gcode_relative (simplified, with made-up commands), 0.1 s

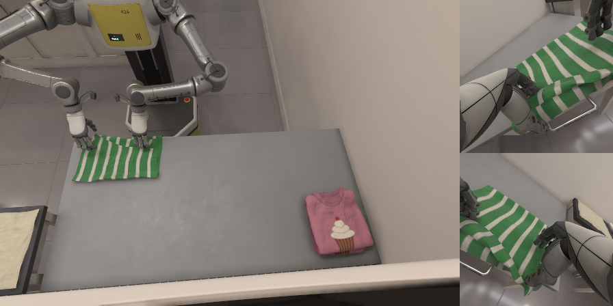R 593 -140 859, -6 6 -100, 100 1 -6, 71, tips 11 7 134, 25 95 136, 7 95 136, -11 95 132. L 576 57 822, -7 -7 -100, -100 -1 7, 72, tips 11 -7 134, 25 -95 135, 7 -95 135, -12 -95 132. Base. Camera 1191 397 1844, -44 6 -89, 7 100 3

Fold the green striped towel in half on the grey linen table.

T1 G91 G1 X12.3 Y-1.1 Z-0.9 A0.0 B-0.6 C0.0 S71.3
